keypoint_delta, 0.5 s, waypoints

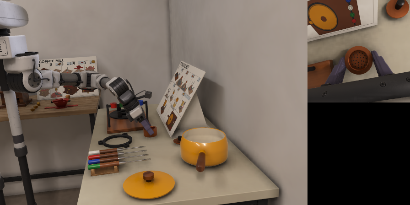R -41 418 1151, 51 86 7, 13 0 -99, 57. Base. Camera 445, -1 25 97, 100 6 0

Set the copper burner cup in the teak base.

R500466502502501488497501508 B500500500
